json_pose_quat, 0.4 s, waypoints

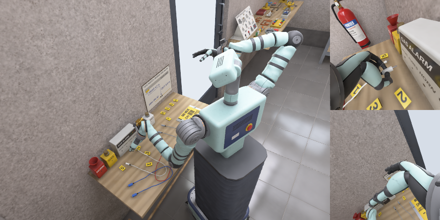R 308 -53 591, 23 95 -23, 95 -27 -16, 81, tips 13 -10 103, 18 89 104, 3 90 105. L 391 447 69, 37 18 -91, 51 -86 4, 2, tips 15 -28 90, 16 -48 92, 5 -37 55. Base. Camera -518 622 1186, 66 -33 -67, -54 -83 -11
{"right": {"position": [0.308, -0.053, 0.591], "rotation": [0.424, -0.654, -0.431, -0.454], "gripper": 0.081, "thumb": [0.013, -0.010, 0.103], "index": [0.018, 0.089, 0.104], "middle": [0.003, 0.090, 0.105]}, "left": {"position": [0.391, 0.447, 0.069], "rotation": [0.036, -0.942, -0.264, -0.206], "gripper": 0.002, "thumb": [0.015, -0.028, 0.090], "index": [0.016, -0.048, 0.092], "middle": [0.005, -0.037, 0.055]}, "base": [0.000, 0.000, 0.000]}

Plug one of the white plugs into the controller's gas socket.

{"right": {"position": [0.309, -0.053, 0.591], "rotation": [0.424, -0.654, -0.431, -0.455]}, "left": {"position": [0.408, 0.375, 0.080], "rotation": [-0.015, -0.957, -0.213, -0.198], "gripper": 0.000, "thumb": [0.016, -0.035, 0.087], "index": [0.017, -0.041, 0.088], "middle": [0.005, -0.038, 0.053]}}
